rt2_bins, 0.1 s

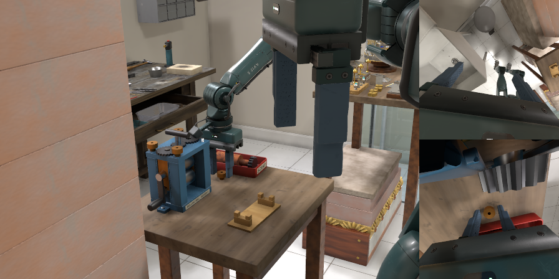R 424 -427 24, 0 0 -100, 77 -64 0, 38. L 455 382 415, 0 0 -100, 0 -100 0, 110. Base. Camera 577 769 561, -10 -93 -35, -99 12 -4

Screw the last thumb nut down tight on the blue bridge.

0 128 128 128 128 128 128 167 128 128 128 128 128 128 0 128 128 128
